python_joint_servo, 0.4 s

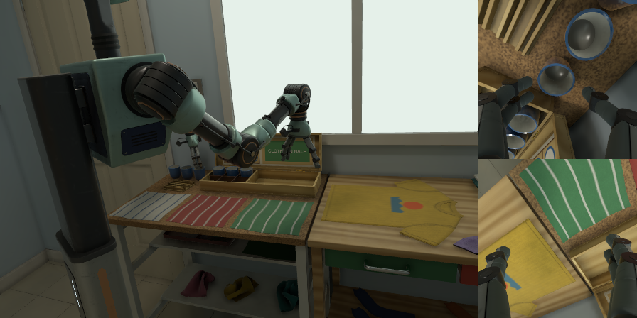R joints 44 -14 71 -11 -116 -85, 607 -129 205, 0 0 -100, 0 100 0, 126, tips 0 -75 146, 12 74 147, -12 74 147. L joints 30 34 63 33 -93 -138, 553 496 92, 8 -6 -99, 55 83 -1, 67, tips 0 43 145, 12 -41 146, -12 -41 147. Torso joints 784. Base. Camera -257 -913 599, 57 76 -30, 77 -62 -10
right.servo_j([0.771, -0.240, 1.241, -0.191, -2.018, -1.485])
right.gripper.move(0.126)
right.move_thumb(0.000, -0.075, 0.146)
right.move_index(0.012, 0.074, 0.147)
right.move_middle(-0.012, 0.074, 0.147)
left.servo_j([0.519, 0.587, 1.103, 0.584, -1.622, -2.406])
left.gripper.move(0.067)
left.move_thumb(0.000, 0.043, 0.145)
left.move_index(0.012, -0.041, 0.146)
left.move_middle(-0.012, -0.041, 0.147)
torso.move(0.784)
base.move(0.000, 0.000, 0.000)

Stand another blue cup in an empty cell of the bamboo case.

right.servo_j([0.772, -0.240, 1.241, -0.191, -2.018, -1.485])
left.servo_j([0.514, 0.566, 1.046, 0.554, -1.564, -2.435])
left.move_index(0.012, -0.042, 0.146)
